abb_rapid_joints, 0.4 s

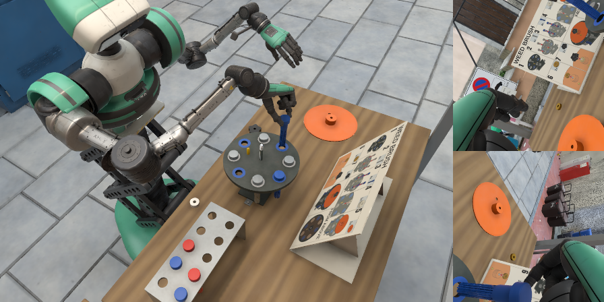R joints 94 9 -74 85 63 -64 -14, 552 148 278, 50 -8 -86, 16 99 0, 15, tips 15 26 125, 15 67 125, 7 44 64, -10 43 57, -22 42 52. L joints -7 40 51 127 72 -77 -39, 419 450 253, 47 17 -87, -80 51 -33, 96, tips 15 12 123, 21 -106 124, 4 -106 125, -13 -107 122, -28 -104 102. Torso joints 243. Base. Camera 805 -538 966, -37 54 -76, 86 51 -5
T_ROB_R: MoveAbsJ [94.1,9.1,-74.4,84.9,63.5,-63.8,-14.2], vmax, fine, tool0;
T_ROB_R: g_MoveTo 14.7;
T_ROB_R: Set_thumb [15.4,26.3,124.5];
T_ROB_R: Set_index [14.6,67.4,125.5];
T_ROB_R: Set_middle [6.7,44.4,64.3];
T_ROB_R: Set_ring [-9.8,42.7,57.1];
T_ROB_R: Set_little [-21.8,41.6,51.9];
T_ROB_L: MoveAbsJ [-7.1,39.5,51.0,127.0,72.1,-76.6,-39.2], vmax, fine, tool0;
T_ROB_L: g_MoveTo 96.0;
T_ROB_L: Set_thumb [15.1,12.0,123.1];
T_ROB_L: Set_index [21.1,-105.6,124.2];
T_ROB_L: Set_middle [4.0,-106.2,125.3];
T_ROB_L: Set_ring [-12.6,-106.9,121.5];
T_ROB_L: Set_little [-28.1,-104.4,102.2];
Set_torso [243.3];
Set_base [0.0,0.0,0.0];

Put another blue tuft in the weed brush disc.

T_ROB_R: MoveAbsJ [88.7,10.5,-79.3,86.8,57.7,-58.1,-11.5], vmax, fine, tool0;
T_ROB_R: g_MoveTo 0.1;
T_ROB_R: Set_thumb [16.1,34.9,122.6];
T_ROB_R: Set_index [15.6,58.9,123.8];
T_ROB_R: Set_middle [6.7,44.8,64.0];
T_ROB_R: Set_little [-21.4,42.3,51.2];
T_ROB_L: MoveAbsJ [-7.2,39.5,50.9,127.0,72.0,-76.6,-39.3], vmax, fine, tool0;
